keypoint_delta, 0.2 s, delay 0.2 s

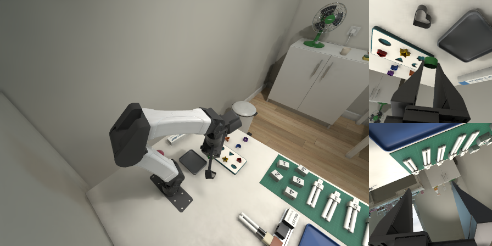R 553 525 5, 38 58 73, -77 -24 59, 75. L 113 578 393, 15 91 38, -93 0 37, 24. Camera 649, 0 69 72, 100 0 0

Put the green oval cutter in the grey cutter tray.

R500500500 L454514507477500491474500514
